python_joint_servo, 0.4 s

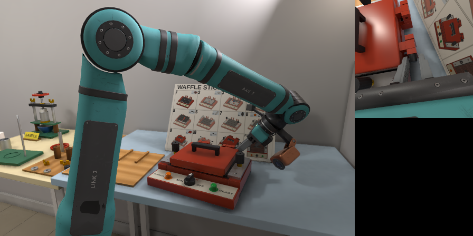R joints 61 7 108 31 96 43, 419 -417 63, 23 63 -74, 94 -34 0, 23. Camera -349 -310 368, 96 14 -24, 14 -99 -2
arm.servo_j([1.070, 0.120, 1.878, 0.536, 1.667, 0.753])
arm.gripper.move(0.023)

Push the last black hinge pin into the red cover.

arm.servo_j([1.040, 0.077, 1.834, 0.481, 1.706, 0.763])
